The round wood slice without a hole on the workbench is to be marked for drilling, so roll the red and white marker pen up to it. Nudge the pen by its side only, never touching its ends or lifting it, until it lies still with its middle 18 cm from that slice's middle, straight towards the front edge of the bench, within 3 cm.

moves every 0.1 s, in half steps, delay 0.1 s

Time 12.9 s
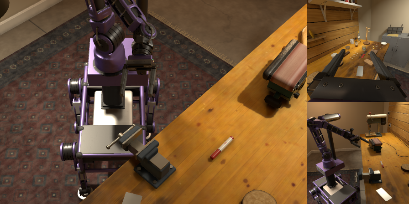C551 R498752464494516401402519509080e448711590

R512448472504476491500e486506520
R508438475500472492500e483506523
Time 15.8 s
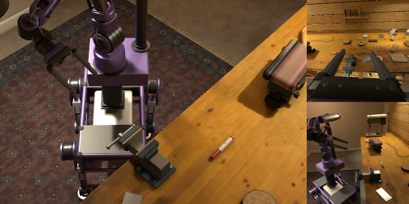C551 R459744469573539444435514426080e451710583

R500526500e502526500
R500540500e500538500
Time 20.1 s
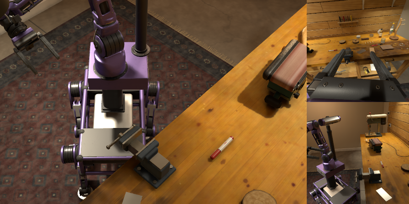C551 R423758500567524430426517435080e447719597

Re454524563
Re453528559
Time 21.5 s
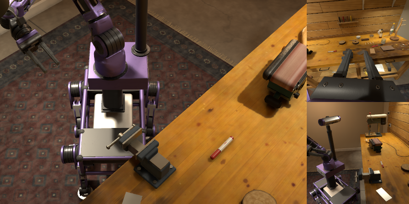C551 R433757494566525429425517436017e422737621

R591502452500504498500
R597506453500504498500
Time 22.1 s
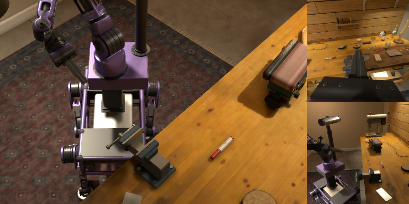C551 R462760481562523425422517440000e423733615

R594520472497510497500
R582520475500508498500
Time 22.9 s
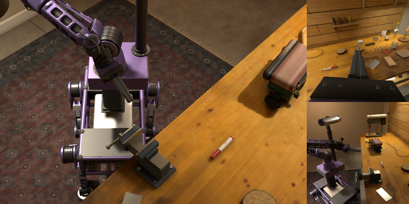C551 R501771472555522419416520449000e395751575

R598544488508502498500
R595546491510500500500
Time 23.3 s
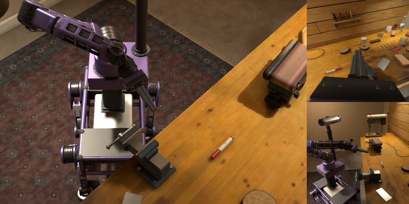C551 R522781470555528421416525451000e406748550

R590556496518490500500
R589560500523486500500
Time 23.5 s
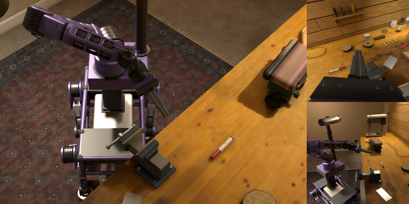C551 R532787469557534425418528450000e413747541

R583562502526482504500e560490444
R577564503528480503500
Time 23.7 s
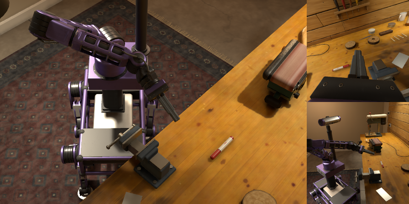C551 R541794469561541433421532448000e420746535

R569564505530480503500
R562562507530478505500
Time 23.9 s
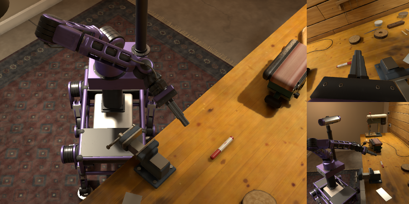C551 R547800470565547440424536446000e427745530

R553558507530478505500e565476486
R547554507530480505500e545510464
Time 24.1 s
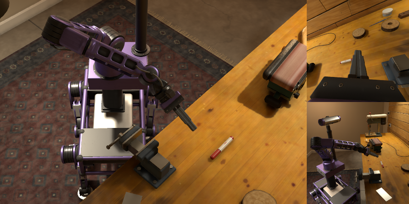C551 R555808471569556454429542444000e434742529

R541556506530482505500e513564429
R535562508532482504500
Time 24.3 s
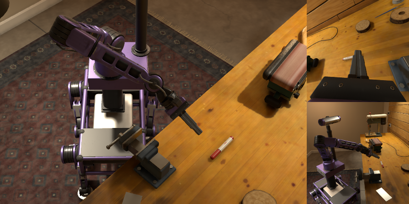C551 R559812471570561463431546444000e436748521

R532564511533482506500
R528560512531484507500e517592436
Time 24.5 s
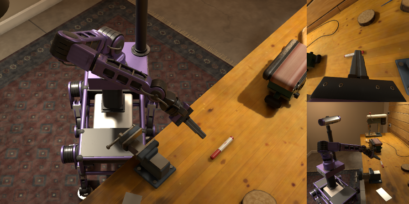C551 R563821472571567479434553446000e436761511

R519554512528486505500
R512546507522490505500
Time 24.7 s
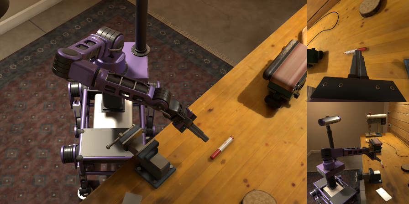C551 R566827473570570490436557449000e438770506

R507530504515494502500
R503516503509498502500
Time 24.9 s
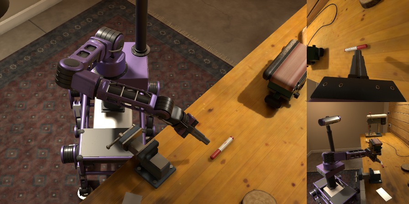C551 R567830474570571495436559450000e440775503

R500508502504500501500
hold
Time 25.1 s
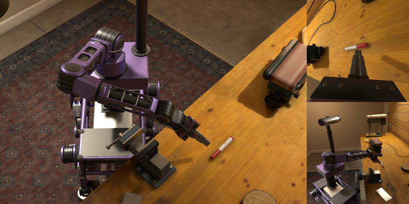C551 R567831474569572498436560452000e440776503

R500502500
hold
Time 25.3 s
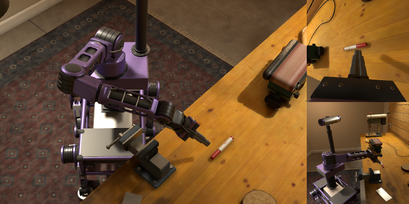C551 R567831474569572498436560452000e440776503

hold
hold
R506502492500498500500
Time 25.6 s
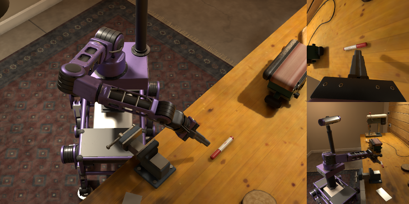C551 R567831474569572498436560452000e440776503

R515506486
R524510480502496500500
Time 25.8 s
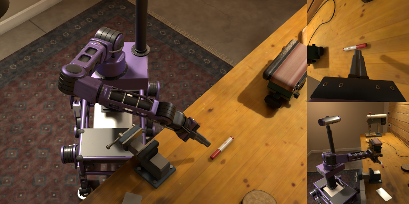C551 R569832472569572499437560451000e442778502

R531514476502496500500
R533520475501496498500
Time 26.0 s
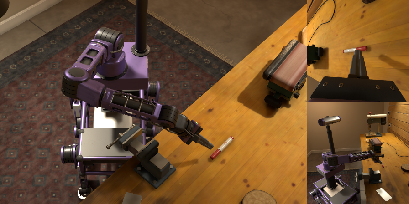C551 R573834469570572501438561451000e445781500

R532522480501494498500
R527524485501494498500e532520488
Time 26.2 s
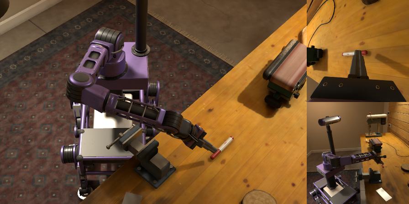C551 R575836467570571503439562450000e449785498

R525524494501494498500e529506493
R520522497
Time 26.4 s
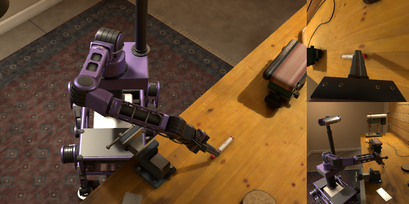C551 R579839467571570505441563449000e452786497

R515522500500498500500
R509514502
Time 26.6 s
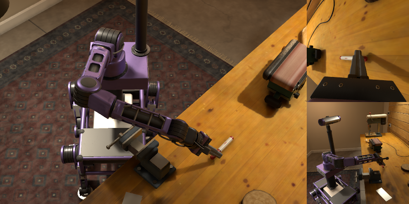C551 R580841467571570506442563448000e454787496

R507508502e503522495
R502504501e501520496
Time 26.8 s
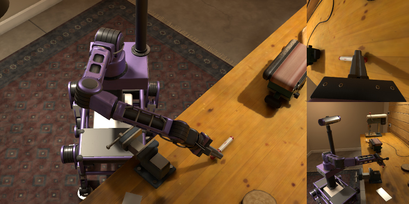C551 R581842467571570506442563448000e455789496

Re496502501
hold
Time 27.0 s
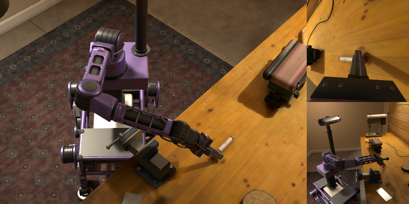C551 R581842467571570505442563448000e454790496

hold
hold
R497500503
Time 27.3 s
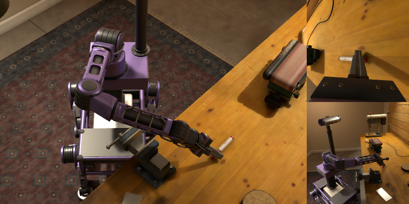C551 R581842467571570505442563448000e454790496

R493500506502500500500e493488504
R492500508e493484504
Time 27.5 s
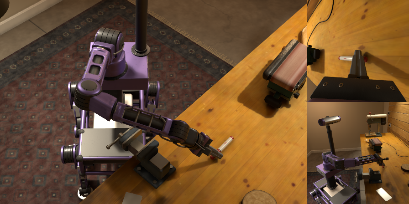C551 R580842468571570506442563449000e454789496

R492500508502502501500e491480506
R492502508e495482505
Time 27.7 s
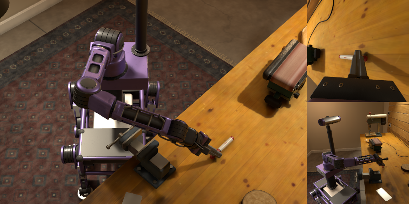C551 R579842469571571506441563450000e453787497

R492500508502502501500
R491500506502504501500
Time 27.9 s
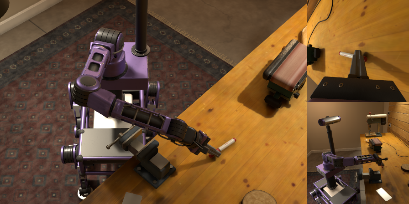C551 R578842470570571506440563451000e452785497

R491502506502504501500
R492502508502502501500
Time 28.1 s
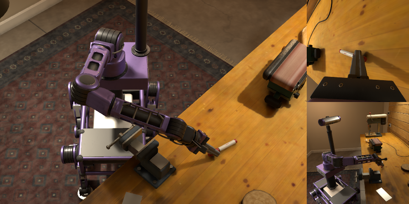C551 R577843470570571505439563452000e451784498

R492500508502502501500
R494500508
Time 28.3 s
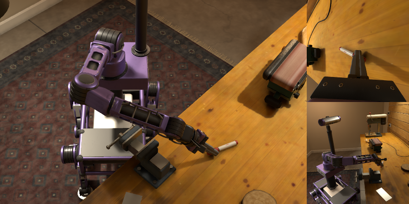C551 R576843471570571505438563453000e451783498

R497500505500502502500
hold
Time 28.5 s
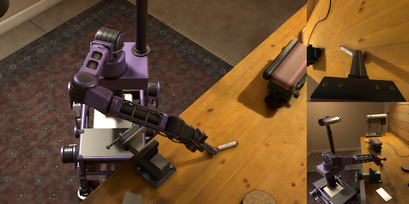C551 R576843472569572505438563454000e450782498

R500500500500500500500
hold
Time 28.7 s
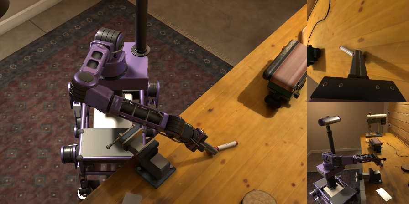C551 R576843472569572505438563454000e450782498

hold
hold
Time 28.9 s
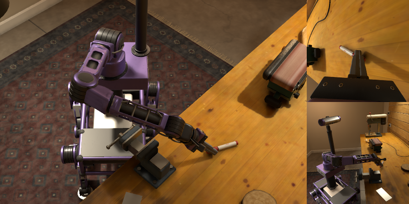C551 R576843472569572505438563454000e450782498

R499500502502504500500
R495500503502508501500
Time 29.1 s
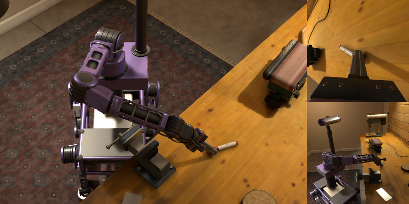C551 R576843472570572505437564455000e450782498

R490500509503512503500
R490502511505516503500
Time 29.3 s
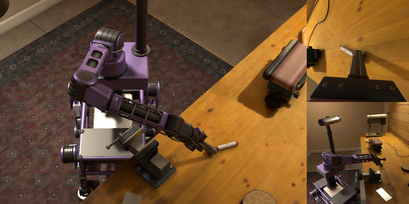C551 R575843473569572502435563458000e450779499

R491502513507518502500
R491502515507518502500
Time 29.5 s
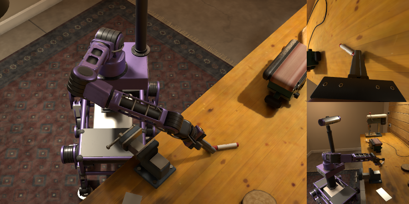C551 R573843474568573499431564466000e449775501

R494502516505518503500
R495502514505516503500
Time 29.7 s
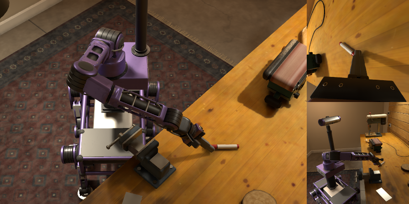C551 R573843476567574496429564471000e450769503

R499502511502510501500
R497502505502506501500
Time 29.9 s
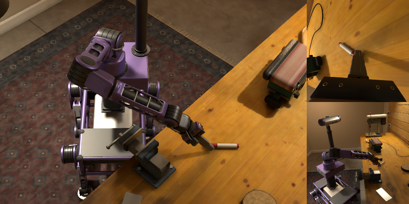C551 R572843477567574494427564475000e451766505

R499500502
hold
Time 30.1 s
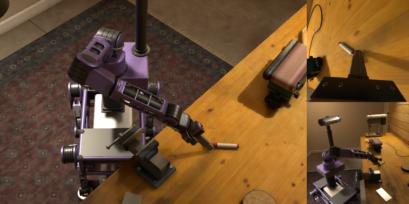C551 R572844477566575494426563476000e451765505

hold
hold
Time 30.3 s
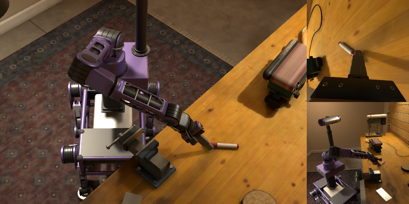C551 R572844477566575494426563476000e451765505

hold
R501500506
